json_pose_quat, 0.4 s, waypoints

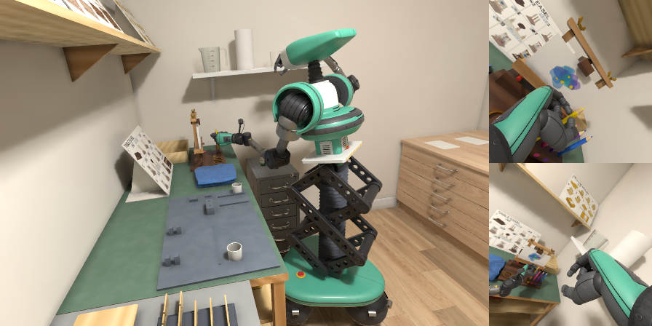R 363 -223 1244, 45 22 -86, 78 37 50, 9, tips 15 29 125, 15 64 126, 7 43 74, -10 40 66, -22 39 60. L 697 -23 917, 91 -41 3, -41 -91 1, 0, tips 17 -35 106, 19 -55 108, 6 -43 67, -10 -41 59, -21 -39 54. Base. Camera -416 1211 1315, 56 -75 -34, -82 -57 -8
{"right": {"position": [0.363, -0.223, 1.244], "rotation": [0.136, 0.516, 0.816, 0.221], "gripper": 0.009, "thumb": [0.015, 0.029, 0.125], "index": [0.015, 0.064, 0.126], "middle": [0.007, 0.043, 0.074], "ring": [-0.010, 0.040, 0.066], "little": [-0.022, 0.039, 0.060]}, "left": {"position": [0.697, -0.023, 0.917], "rotation": [0.155, 0.683, -0.144, 0.699], "gripper": 0.000, "thumb": [0.017, -0.035, 0.106], "index": [0.019, -0.055, 0.108], "middle": [0.006, -0.043, 0.067], "ring": [-0.010, -0.041, 0.059], "little": [-0.021, -0.039, 0.054]}, "base": [0.000, 0.000, 0.000]}

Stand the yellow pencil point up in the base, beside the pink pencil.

{"right": {"ring": [-0.011, 0.040, 0.066], "little": [-0.021, 0.038, 0.060]}, "left": {"position": [0.697, -0.022, 0.916], "rotation": [0.153, 0.683, -0.143, 0.700], "thumb": [0.018, -0.037, 0.105], "index": [0.019, -0.052, 0.106], "little": [-0.020, -0.039, 0.054]}}
